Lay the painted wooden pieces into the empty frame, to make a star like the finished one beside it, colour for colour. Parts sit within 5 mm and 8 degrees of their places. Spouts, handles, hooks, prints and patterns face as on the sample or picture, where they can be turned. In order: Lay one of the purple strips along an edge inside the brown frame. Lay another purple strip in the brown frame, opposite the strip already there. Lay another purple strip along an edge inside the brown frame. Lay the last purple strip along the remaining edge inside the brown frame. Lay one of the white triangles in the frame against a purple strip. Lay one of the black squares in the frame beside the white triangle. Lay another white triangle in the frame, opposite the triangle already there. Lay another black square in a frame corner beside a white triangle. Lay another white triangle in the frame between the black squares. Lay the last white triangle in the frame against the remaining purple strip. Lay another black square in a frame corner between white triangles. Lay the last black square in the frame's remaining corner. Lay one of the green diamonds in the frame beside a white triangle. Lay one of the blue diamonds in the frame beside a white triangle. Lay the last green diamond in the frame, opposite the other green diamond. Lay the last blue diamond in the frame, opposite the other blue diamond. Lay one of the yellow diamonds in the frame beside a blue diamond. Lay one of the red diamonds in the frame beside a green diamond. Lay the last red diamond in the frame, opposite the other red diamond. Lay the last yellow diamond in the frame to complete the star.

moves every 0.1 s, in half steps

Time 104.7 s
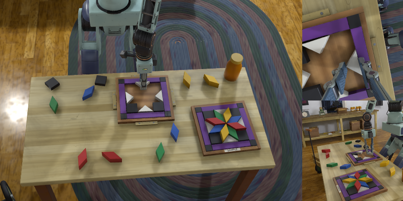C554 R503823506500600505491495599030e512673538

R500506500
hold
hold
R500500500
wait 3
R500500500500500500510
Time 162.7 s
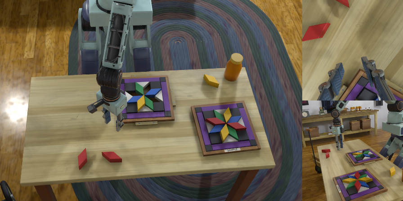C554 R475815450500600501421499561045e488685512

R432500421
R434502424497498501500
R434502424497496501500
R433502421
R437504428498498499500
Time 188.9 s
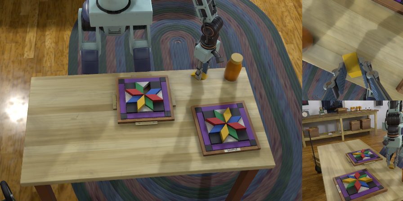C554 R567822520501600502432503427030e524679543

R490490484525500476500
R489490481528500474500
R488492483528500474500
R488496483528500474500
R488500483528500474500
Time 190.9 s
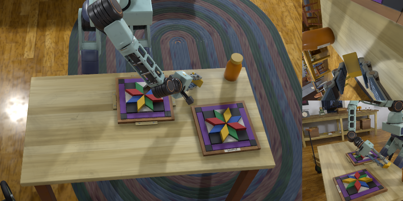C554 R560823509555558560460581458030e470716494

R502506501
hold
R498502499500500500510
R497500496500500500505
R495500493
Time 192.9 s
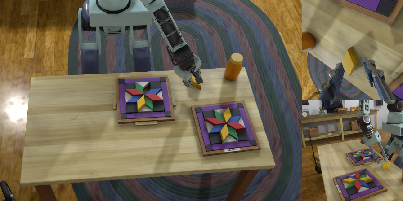C554 R557817508526592529437539433044e493683515

R515498520472498526500
R511500519472500526500
R508500515472500526500
R506500510476500522500
R505500504482500518500
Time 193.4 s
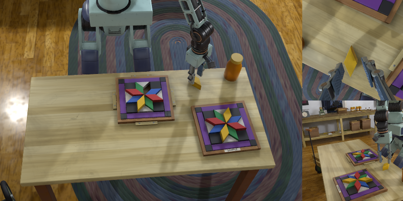C554 R560817512504600505432507427044e514675536

R502500501490500511500
hold
hold
hold
R502502505500492500500
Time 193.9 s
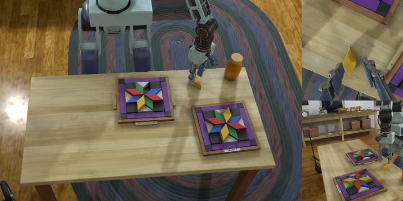C554 R560817512499600501432500427044e518676540

R504504506500486500500
R505506507500484500500
R504506506500486500500
R503510504
R502516501
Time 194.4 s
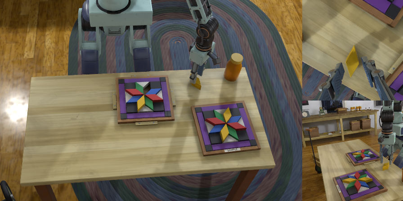C554 R561819513499600501440500420044e519676540

R500518500
R500514500
R500508500
R500504500
hold
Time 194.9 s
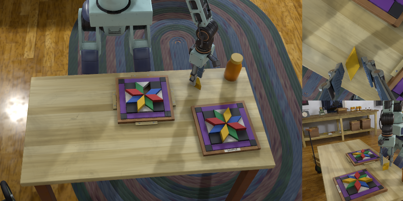C554 R561822513499600501440500420044e520678539

R500502500500498500483
hold
R500500500
hold
R500500500500500500494
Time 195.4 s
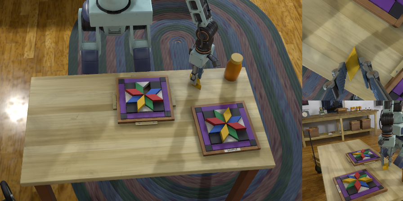C554 R561822513499600501441500419031e520678539

hold
R500498500
R500488500
R497476501500504500500
R486462498500516500500
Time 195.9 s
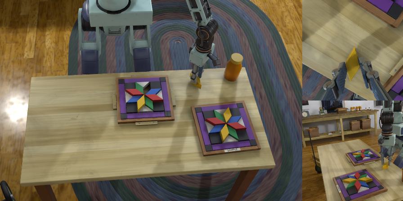C554 R561820513499600501440500420031e519677540

R472452493500526500500
R446454487500532500500
R422464482500534500500
R408478478500536500500
R404488478501534503500
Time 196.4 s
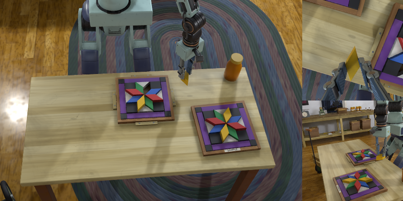C554 R545810510500600500420500440031e507667544

R404494478501534503500
R405498476499534502500
R404502478500534500500
R406504479500534500500
R420504482500534500500
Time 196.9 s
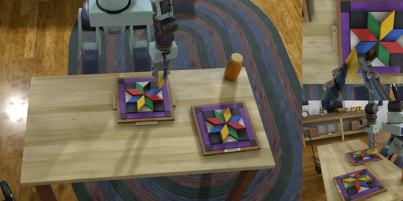C554 R519809504500600500405500469031e496663542

R434504484501532503500
R454508489501528503500
R474510494499520502500
R487506498499512502500
hold
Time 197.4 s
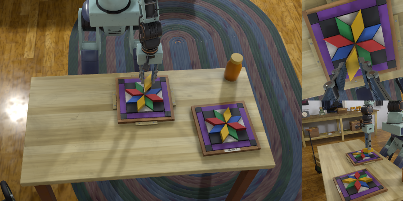C554 R508811502499600501400499491031e493663540

hold
hold
R500502500
R501506498499500497500
R501510498
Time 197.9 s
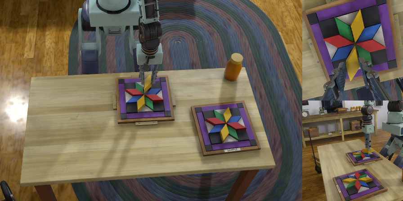C554 R508811502500600500400500491031e493664540

R500512500
R500512500
R500510500
R500510500
R499510497
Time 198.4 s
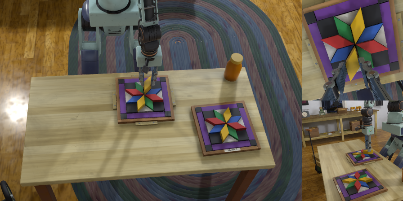C554 R508815502500600500400500491031e494665537

R500508496
R499508497
R498510499
R500512500
R500512500
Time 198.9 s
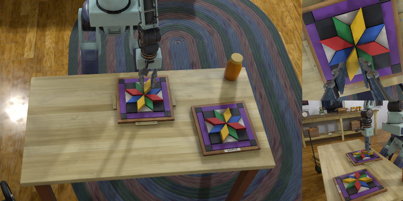C554 R508818501500600500400500491031e495667535

R500510500
R500510500
R500510500
R500510500
hold
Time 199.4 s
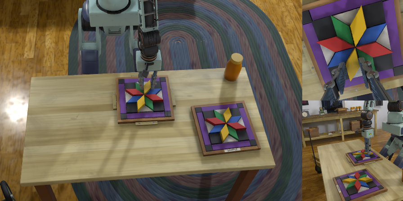C554 R508820501500600500400500491031e496669533

hold
R500500500500500500510
R500500500500500500508
hold
hold
hold
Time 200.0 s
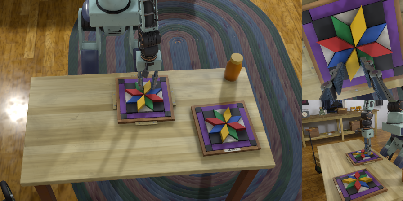C554 R508820501500600500400500491039e496669532

R500492500
R500478500500500500540
R499458502500500500540
R499438502500500500539
R500420500
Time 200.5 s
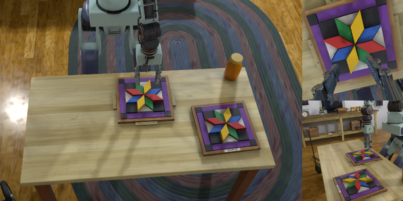C554 R508812501500600500400500491064e493664540

R500408500
R500410500
R500422500
R500442500
R500462500
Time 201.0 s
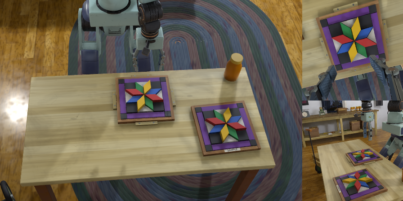C554 R508789501501600500400501491080e484655556

R500480500
hold
hold
hold
R500500500
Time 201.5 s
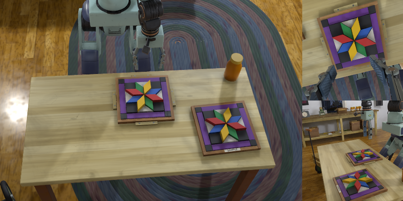C554 R508788501500600500400500491080e483655558

hold
hold
hold
hold
hold
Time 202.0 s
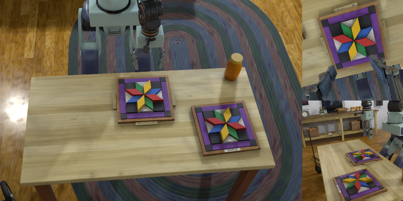C554 R508788501500600500400500491080e483655558

done
